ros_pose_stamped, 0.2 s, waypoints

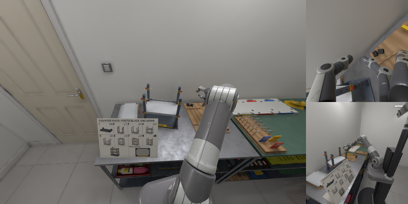R 728 -479 235, 86 12 -50, -40 -45 -80, 23, tips 0 -24 176, 30 119 162, 0 22 178, -30 125 157. Base. Camera 23 137 806, 75 -17 -64, -22 -97 0
pose: {position: {x: 0.7276, y: -0.4790, z: 0.2349}, orientation: {x: -0.752, y: 0.429, z: -0.397, w: 0.304}}
gripper: {position: 0.0229}
thumb: {thumb_x: 0.0000, thumb_y: -0.0241, thumb_z: 0.1758}
index: {index_x: 0.0303, index_y: 0.1186, index_z: 0.1623}
middle: {middle_x: 0.0000, middle_y: 0.0222, middle_z: 0.1778}
ring: {ring_x: -0.0303, ring_y: 0.1247, ring_z: 0.1566}
base: {forward: 0.0000, left: 0.0000, turn_left: 0.000}

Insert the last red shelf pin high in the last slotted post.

pose: {position: {x: 0.7405, y: -0.5175, z: 0.2089}, orientation: {x: -0.780, y: 0.411, z: -0.412, w: 0.230}}
gripper: {position: 0.0238}
thumb: {thumb_x: 0.0000, thumb_y: -0.0246, thumb_z: 0.1761}
index: {index_x: 0.0303, index_y: 0.1239, index_z: 0.1576}
middle: {middle_x: 0.0000, middle_y: 0.0228, middle_z: 0.1778}
ring: {ring_x: -0.0303, ring_y: 0.1254, ring_z: 0.1571}
